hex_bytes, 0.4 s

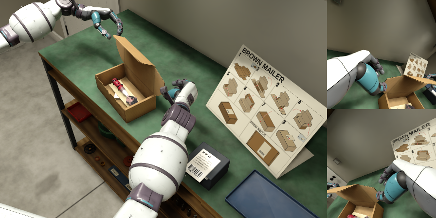R 21 839 885, -49 48 73, 83 0 56, 30, tips 21 33 153, 30 83 155, 6 84 155. L -229 839 1243, 51 48 -71, -81 0 -58, 30, tips 22 -33 153, 30 -83 154, 6 -83 154. Base. Camera 1866, -1 73 68, 100 1 0

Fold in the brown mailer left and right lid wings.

87B7F58DE800800800BF58008008008008008008008008008738138D77E77FF80DBF1800800800800800800800800800800800800
